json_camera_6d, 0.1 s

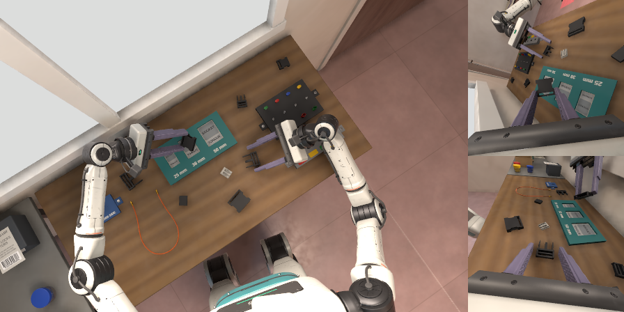R 70 6 1112, -74 33 59, -31 -94 15, 66. L -163 -49 1047, 72 -17 67, -27 82 50, 45. Base. Camera 1902, 0 -15 -99
{"right": {"position": [0.070, 0.006, 1.112], "rotation": [-0.604, 0.071, -0.794, -0.307, -0.940, 0.150], "gripper": 0.066}, "left": {"position": [-0.163, -0.049, 1.047], "rotation": [0.638, 0.543, -0.546, -0.273, 0.823, 0.499], "gripper": 0.045}, "base": [0.000, 0.000, 0.000]}

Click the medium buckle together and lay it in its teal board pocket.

{"right": {"position": [0.069, 0.007, 1.112], "rotation": [-0.604, 0.071, -0.794, -0.307, -0.940, 0.149], "gripper": 0.026}, "left": {"position": [-0.163, -0.048, 1.047], "rotation": [0.638, 0.543, -0.547, -0.273, 0.823, 0.499], "gripper": 0.035}, "base": [0.000, 0.000, 0.000]}
